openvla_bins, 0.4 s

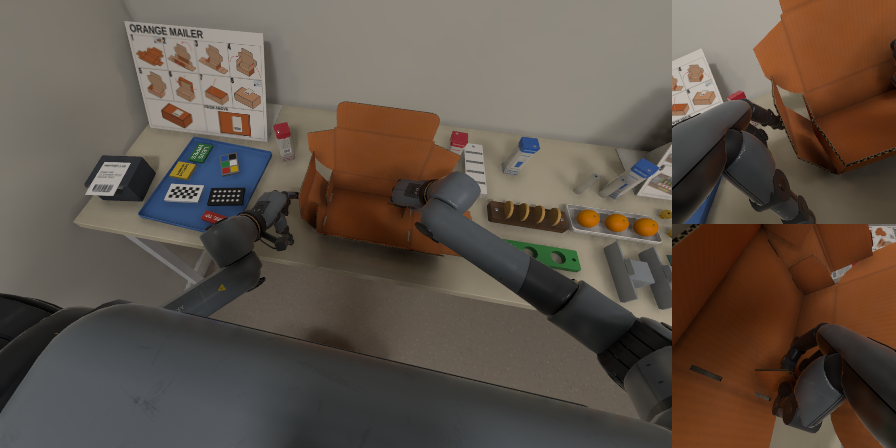R 198 -52 762, 31 15 94, -86 -37 35, 0, tips 18 37 107, 25 55 107, 6 45 60, -14 42 57. L -106 -16 692, 33 28 90, -9 96 -27, 71, tips 17 13 122, 29 -106 124, 6 -44 75, -13 -40 67. Base. Camera 672, 0 -50 -87

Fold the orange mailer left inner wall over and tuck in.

128 128 128 128 128 128 0 128 128 128 128 128 128 128 128 128 128 128 128 148 133 126 142 94 85 189 128 128 128 128 128 128 128 128 128 128 128 128 128 128 128
